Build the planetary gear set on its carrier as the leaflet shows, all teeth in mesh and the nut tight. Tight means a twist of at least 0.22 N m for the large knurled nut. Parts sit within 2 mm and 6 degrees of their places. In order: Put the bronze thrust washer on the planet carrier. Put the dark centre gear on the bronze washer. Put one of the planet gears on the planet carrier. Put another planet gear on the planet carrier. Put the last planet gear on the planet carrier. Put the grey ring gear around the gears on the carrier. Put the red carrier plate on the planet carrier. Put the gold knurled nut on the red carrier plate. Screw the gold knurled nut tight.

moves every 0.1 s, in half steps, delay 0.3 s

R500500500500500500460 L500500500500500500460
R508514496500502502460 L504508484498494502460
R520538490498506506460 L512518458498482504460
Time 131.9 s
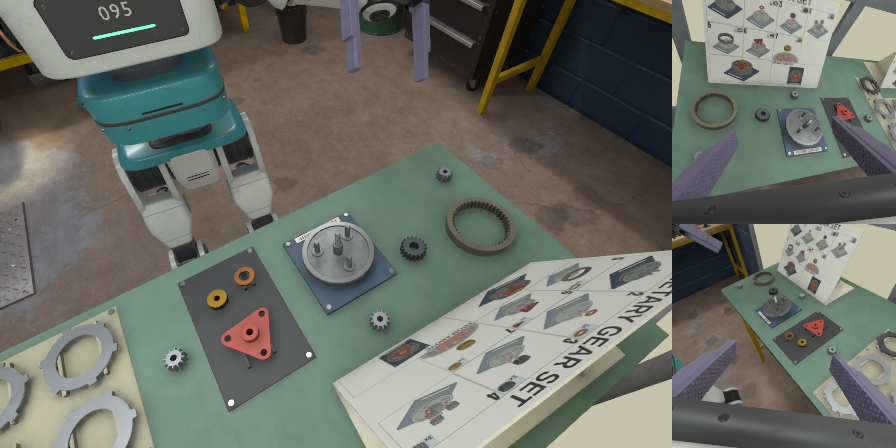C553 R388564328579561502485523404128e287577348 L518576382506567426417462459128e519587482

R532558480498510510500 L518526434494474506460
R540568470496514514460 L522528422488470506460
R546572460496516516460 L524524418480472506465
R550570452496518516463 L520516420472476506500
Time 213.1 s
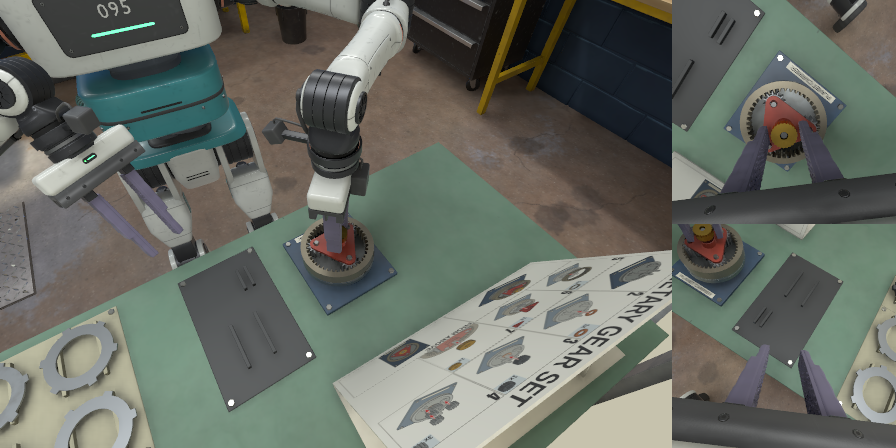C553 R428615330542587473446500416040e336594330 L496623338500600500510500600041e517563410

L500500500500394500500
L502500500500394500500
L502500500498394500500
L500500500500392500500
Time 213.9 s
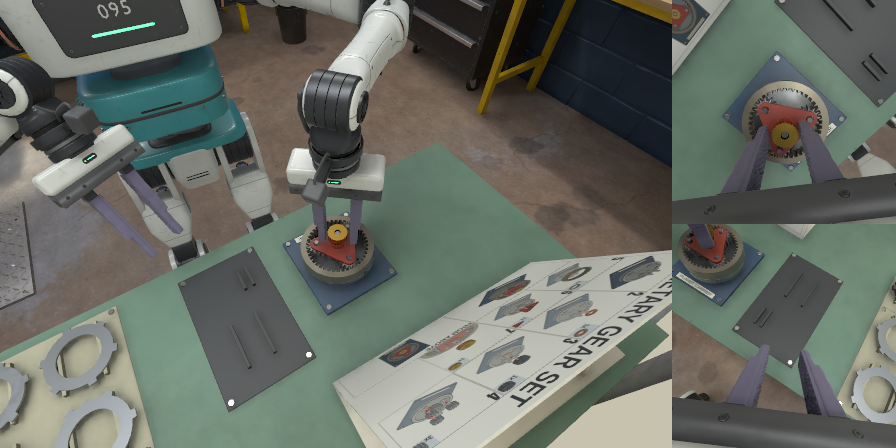C553 R428615330542587473446500416040e336594330 L497623338500600500400500502041e517563410

L500500500500394500500
L500500500500394500500
L502500500500394500500e500494498
L500500500502392500500
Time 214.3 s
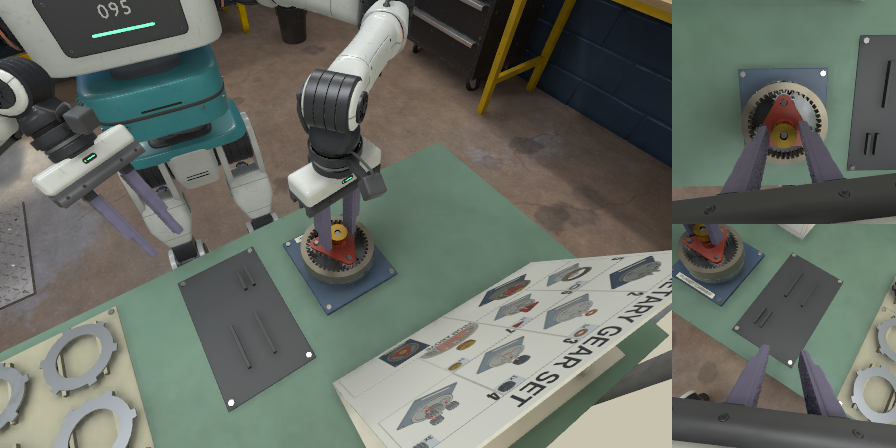C553 R428615330542587473446500416040e336594330 L496623338500600500430500428041e517564410

L500500500502392500500
L500500500500394500500
L500500500500394498500
L500500500500400500500
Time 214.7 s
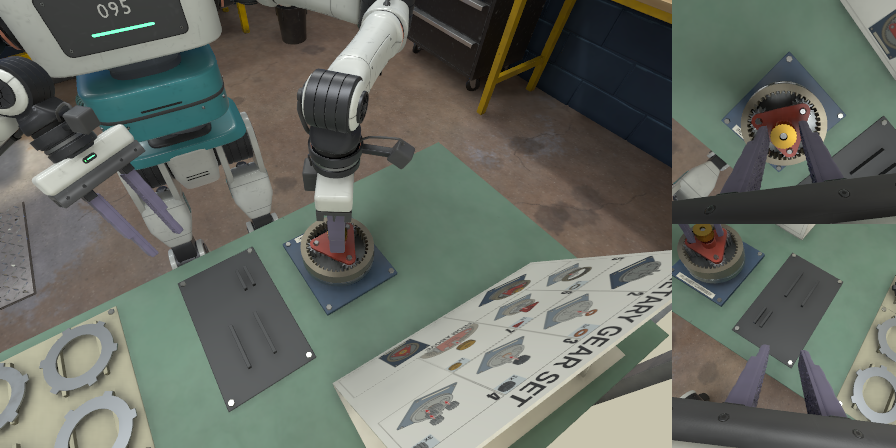C553 R428615330542586473446500416040e336594330 L497623338500600500505500400041e517563410

L500500500500438500500
hold
hold
hold
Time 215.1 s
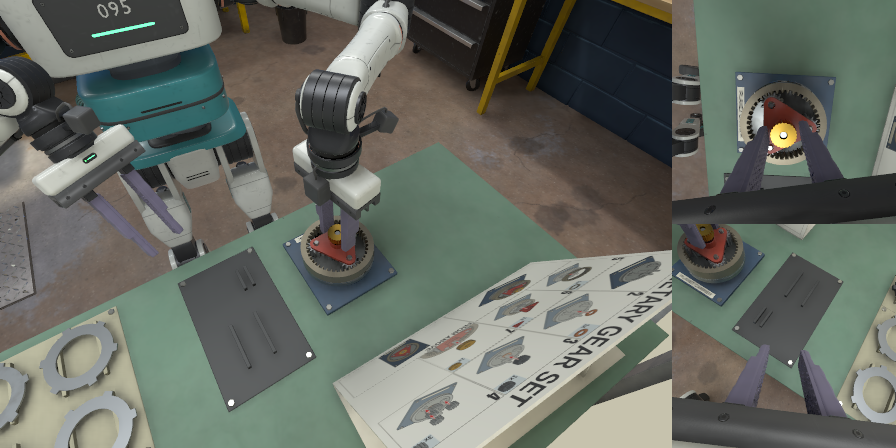C553 R428615330542587473446500416040e336594330 L496623338500600500575500434041e517564409

L500500500500500500460
hold
hold
hold
hold
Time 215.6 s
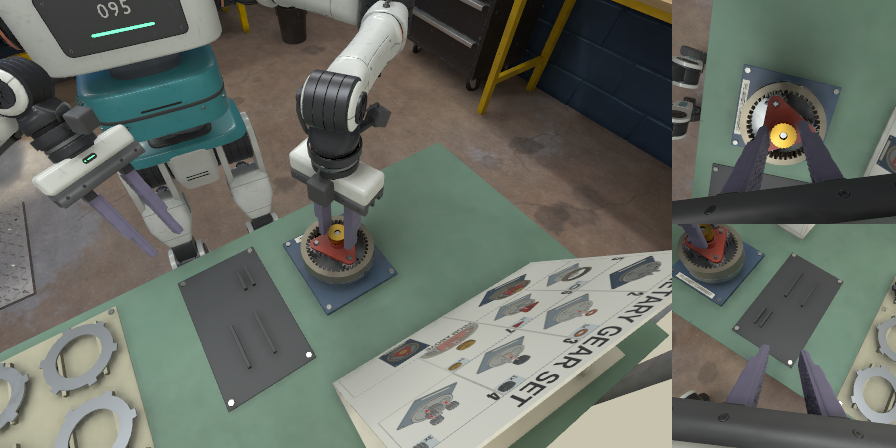C553 R428615330542587473446500416040e336594330 L496623338500600500581500441041e517564409

hold
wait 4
L500500500500546500500
L500500500500592500500
L500500500500606500500
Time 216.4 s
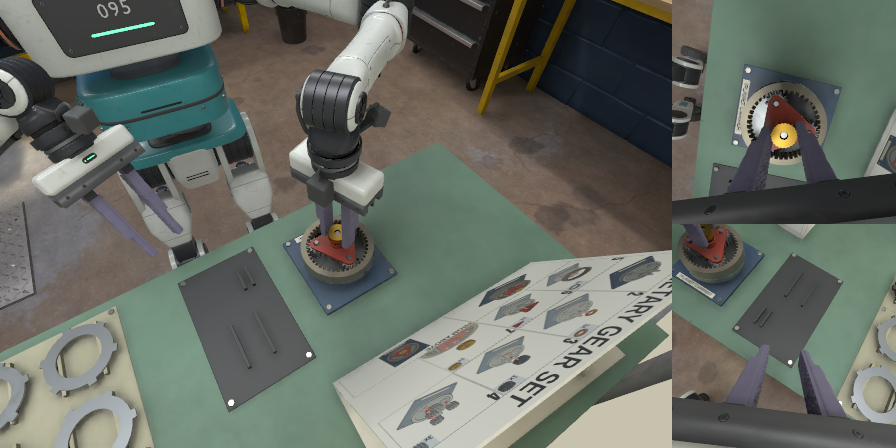C553 R428615330542586473446500416040e336594330 L496623338500600500581500441033e517564409

L500500500500606500500
L500500498500606500500
L500500498500606500500
L500500500500608500500
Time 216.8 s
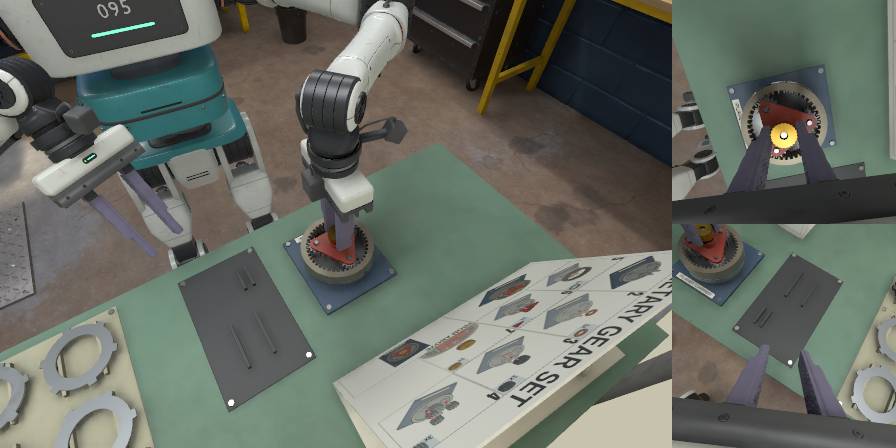C553 R428615330542587473446500416040e336594330 L496623338500600500538500408033e517564410

L500500500500608500500
L500500500500606500500
L500500498500606500500
L500500498500606500500
